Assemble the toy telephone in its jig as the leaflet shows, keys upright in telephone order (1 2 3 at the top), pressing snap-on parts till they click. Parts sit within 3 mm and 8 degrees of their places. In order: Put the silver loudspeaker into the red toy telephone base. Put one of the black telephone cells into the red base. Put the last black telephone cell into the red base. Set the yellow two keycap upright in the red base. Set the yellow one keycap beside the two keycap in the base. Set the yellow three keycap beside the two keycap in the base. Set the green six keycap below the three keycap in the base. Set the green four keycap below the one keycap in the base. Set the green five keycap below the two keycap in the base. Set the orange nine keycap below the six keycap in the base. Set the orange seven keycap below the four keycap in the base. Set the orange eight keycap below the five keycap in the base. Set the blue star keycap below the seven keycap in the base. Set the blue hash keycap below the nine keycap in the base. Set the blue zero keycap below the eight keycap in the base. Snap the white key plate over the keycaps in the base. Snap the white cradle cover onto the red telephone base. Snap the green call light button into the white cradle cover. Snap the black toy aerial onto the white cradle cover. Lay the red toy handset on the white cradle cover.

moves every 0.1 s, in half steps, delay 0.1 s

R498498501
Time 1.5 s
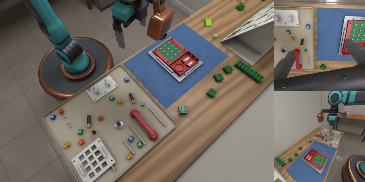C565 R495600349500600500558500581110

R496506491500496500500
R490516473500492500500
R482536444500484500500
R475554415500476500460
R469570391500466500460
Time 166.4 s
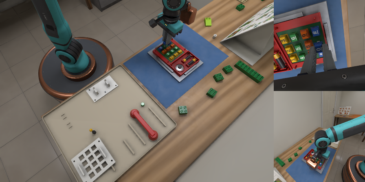C565 R532648385500600500437500578014

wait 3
R497498497
hold
hold
R495504496
R495512496
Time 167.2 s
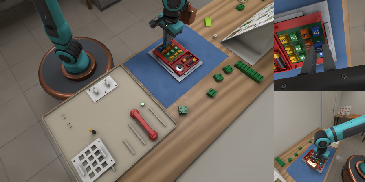C565 R532649385500600500437500578014

R494516498
R496518499
R496514499
R497512500
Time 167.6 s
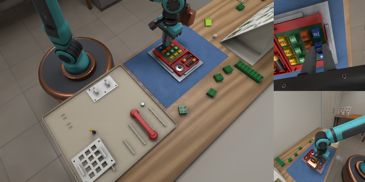C565 R532651384500600500437500578014

R498508499
R498506499
hold
hold
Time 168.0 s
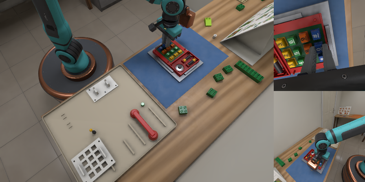C565 R532653384500600500437500578014

R497500500500498500510
hold
hold
hold
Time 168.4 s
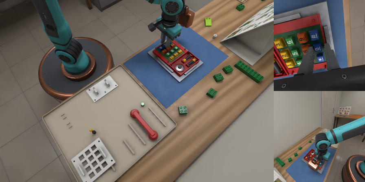C565 R531653385500600500436500577023

hold
R501500496498500499494
hold
hold
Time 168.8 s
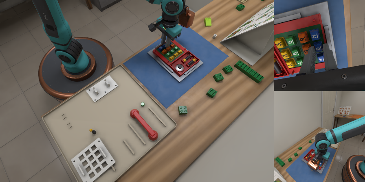C565 R531653385500600500436500577016

hold
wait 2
R498484499
R495470493500502500500
R480458468500510500500
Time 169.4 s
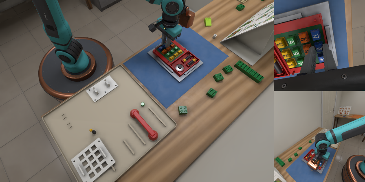C565 R531653384500600500436500577016

R461458437500520500500
R440468400502530501500
R425480375502538501540
R416490358502544501540
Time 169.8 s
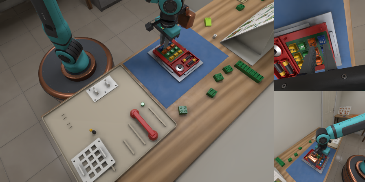C565 R527647377500600500443500582017

R411496352502548501540
R410496351502550501540
R411498350502552501540
R412498350502554501527
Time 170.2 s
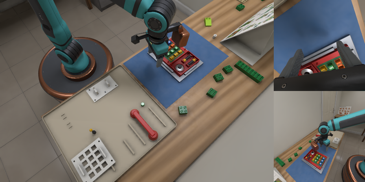C565 R515646355500600502464498593083

R410498349499554502500
R411498350500556502500
R412498349500556502500
R411498351502556500500
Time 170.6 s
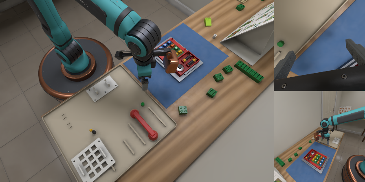C565 R501646332500600504492496600110

R412498350502556500500
R411498350502556500500
R413498349500556500500
R412498350500556502500
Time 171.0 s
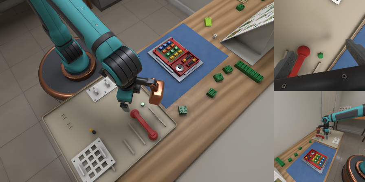C565 R488646309502600505522494597110

R411498349500556500500
R413500350500554500500
R412498349500552500500
R415500353500548500500
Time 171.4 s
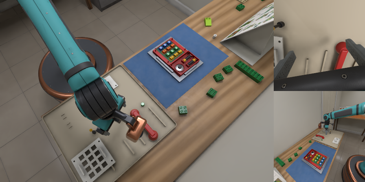C565 R475646286504600506550493586110

R418500357500544500500
R426502372500538500500
R436506391500532500500
R452512419499524501500
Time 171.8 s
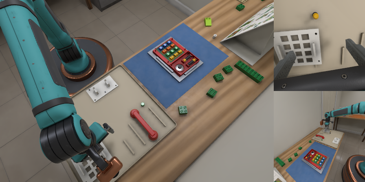C565 R462647263506600506570492571110

R466514443499518501500
R481512467
hold
hold
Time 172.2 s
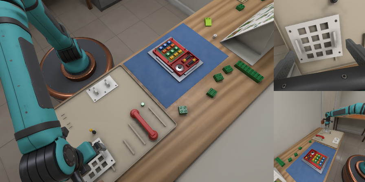C565 R456649252506600505577492563110

hold
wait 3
R502496504
hold
hold
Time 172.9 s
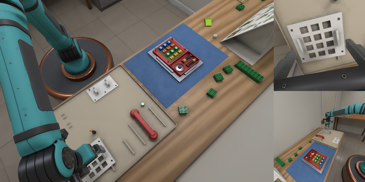C565 R455649251506600505578493562110

hold
hold
R499512504
R499528504
R499538504
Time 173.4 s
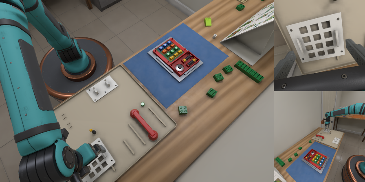C565 R456649252506600505578493562110

R499538504
R499532504
R499524502
R499518502
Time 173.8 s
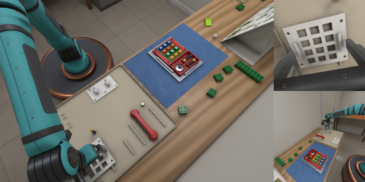C565 R455655252506600505578493562110

R499514502
hold
hold
hold
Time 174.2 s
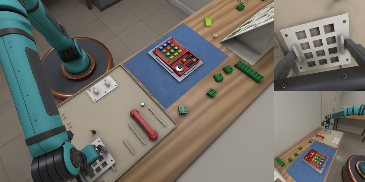C565 R455659252506600505578493562110

hold
R500496503500500500479
hold
hold
hold
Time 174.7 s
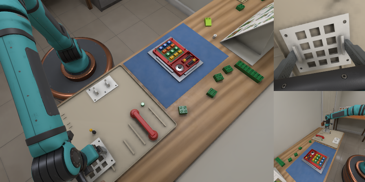C565 R455659252506600505578493562101

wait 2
R499480502
R499462502
R499434502
R504414508
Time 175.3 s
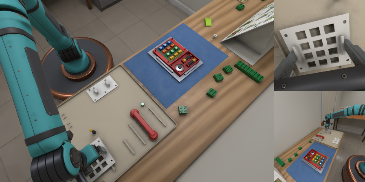C565 R455657252506600505578493562101

R522406536
R545410572
R567432608499500502500
R582458630
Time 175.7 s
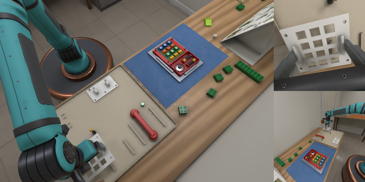C565 R458644255506600505578493562101

R590480640499500502500
R592492644
R594496645499500502500
R593496647
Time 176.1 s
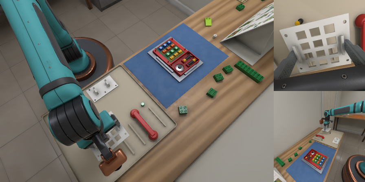C565 R471639275504600504578494563101

R594498648
R594498648499500502500
R594498648
R593498647
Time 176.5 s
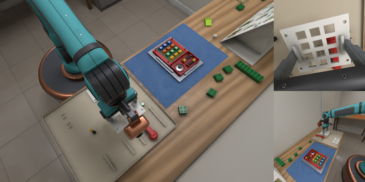C565 R486639298503600503578496563101

R593498646500500500500
R593498647500500500500
R595496646
R595498646499498502500
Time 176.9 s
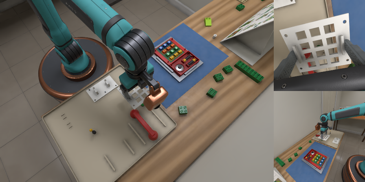C565 R500639320502600502578497563101

R595498646
R594500648
R595498647500500500500
R593500646500500500500
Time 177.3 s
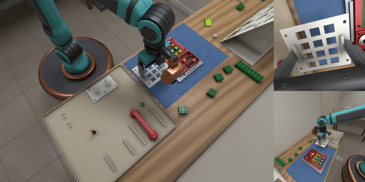C565 R515639342501600501577499563101

R591504642
R588512636500500500500
R574524618
R561536596502500501500
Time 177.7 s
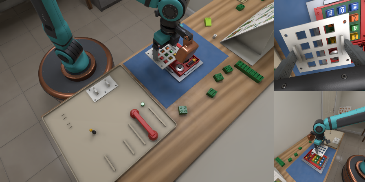C565 R527639361501600500577500563101

R539544563
R524544537
R510530516
hold
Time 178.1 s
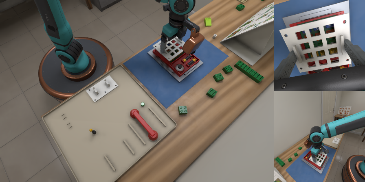C565 R537646376500600500577500563101

hold
hold
hold
hold
hold
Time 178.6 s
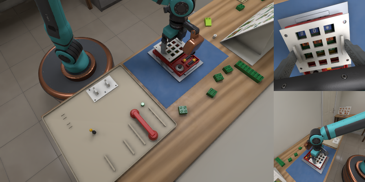C565 R538648377500600500577500563101

R496498499
hold
R495498496
hold
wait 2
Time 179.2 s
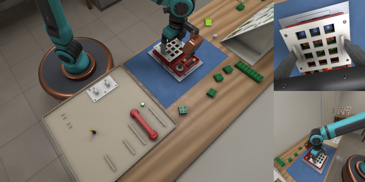C565 R537648377500600500577500563101

hold
R497504500
R496512502
R496518502
R497520500
R497518500
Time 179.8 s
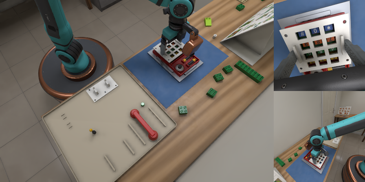C565 R537650377500600500577500563101

R497516500
R497510500
R497506500
R498502499
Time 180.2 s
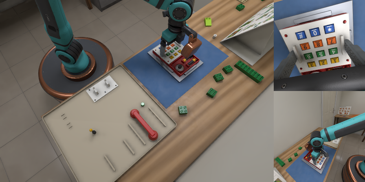C565 R537653377500600500577500563101

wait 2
R497508500
R497514500
R497522500
R497528500
hold
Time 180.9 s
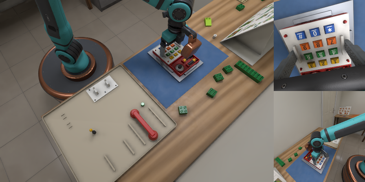C565 R537654377500600500577500563101

hold
hold
hold
R498516499
R498506499
R498498499
R498492499
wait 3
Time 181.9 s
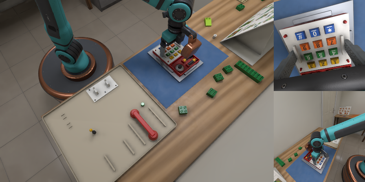C565 R537654377500600500577500563101

hold
R497496500
R498498499498500499510
R498500499498500499507
hold
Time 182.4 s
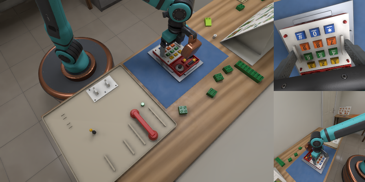C565 R537654377500600500577500563110

R497500500
hold
hold
R497476500
R493458496
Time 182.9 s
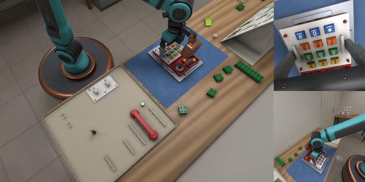C565 R537654377500600500577500563108

R465448479
R432456460
R397470439
R376482427500500500476
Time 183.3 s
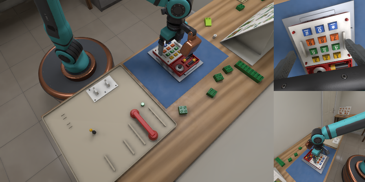C565 R534648374500600500577500563108

R364490420
R361494417
R358496418
R357498416
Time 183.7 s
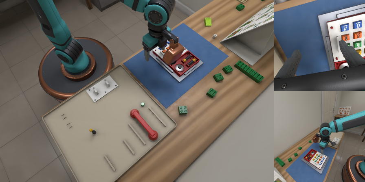C565 R514646363501600500577499563084

R357500416
R357498416
R359498416499502502500
R359498416
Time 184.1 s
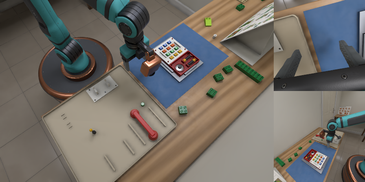C565 R493646350501600501577499563084

R362500419
R367500423
R383502432
R400506443
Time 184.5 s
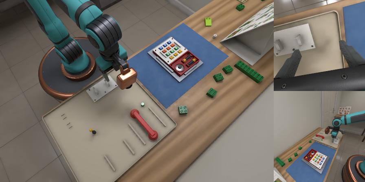C565 R472646337501600501578499563084

R425508456
R445512469
R468510482
hold
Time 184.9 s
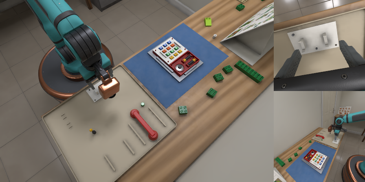C565 R458647329501600501578499563084

hold
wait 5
R500498503
hold
hold
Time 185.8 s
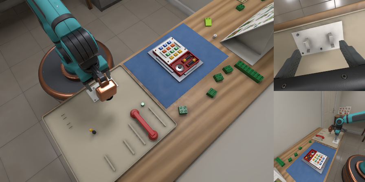C565 R457648328500600500578500563084

hold
R497512500
R496526502
R496538502
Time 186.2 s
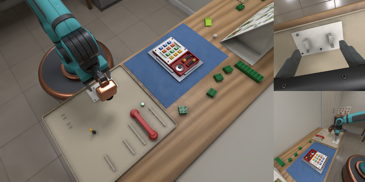C565 R457649328500600500578500563084

R497542503
R499540502
R499534502
R499526502
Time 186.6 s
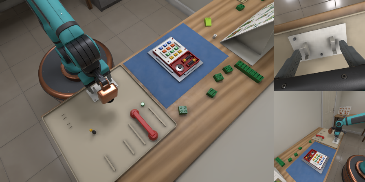C565 R456655328500600500578500563084

R499520502
hold
hold
hold
